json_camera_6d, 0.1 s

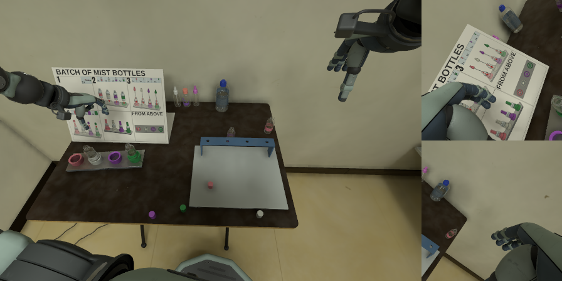R 245 -117 359, 0 62 79, 22 -77 60, 81, tips 13 -10 103, 18 89 104, 3 90 105, -11 90 102. L -375 -71 609, -2 63 78, -41 70 -58, 65, tips 12 0 104, 20 -78 105, 6 -78 105, -8 -34 55. Base. Head 13 52. Camera 651, 0 -61 -79
{"right": {"position": [0.245, -0.117, 0.359], "rotation": [-0.974, -0.177, 0.138, 0.225, -0.768, 0.600], "gripper": 0.081, "thumb": [0.013, -0.010, 0.103], "index": [0.018, 0.089, 0.104], "middle": [0.003, 0.090, 0.105], "ring": [-0.011, 0.090, 0.102]}, "left": {"position": [-0.375, -0.071, 0.609], "rotation": [0.911, 0.335, -0.242, -0.412, 0.702, -0.581], "gripper": 0.065, "thumb": [0.012, 0.000, 0.104], "index": [0.020, -0.078, 0.105], "middle": [0.006, -0.078, 0.105], "ring": [-0.008, -0.034, 0.055]}, "base": [0.000, 0.000, 0.000], "head": [0.227, 0.907]}

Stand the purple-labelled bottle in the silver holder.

{"right": {"position": [0.246, -0.117, 0.360], "rotation": [-0.975, -0.177, 0.137, 0.224, -0.767, 0.601], "gripper": 0.081, "thumb": [0.013, -0.010, 0.103], "index": [0.018, 0.089, 0.104], "middle": [0.003, 0.090, 0.105], "ring": [-0.011, 0.090, 0.102]}, "left": {"position": [-0.374, -0.072, 0.610], "rotation": [0.911, 0.335, -0.242, -0.412, 0.702, -0.580], "gripper": 0.065, "thumb": [0.013, 0.000, 0.104], "index": [0.020, -0.078, 0.105], "middle": [0.006, -0.078, 0.105], "ring": [-0.008, -0.034, 0.055]}, "base": [0.024, -0.003, -0.096], "head": [0.226, 0.907]}
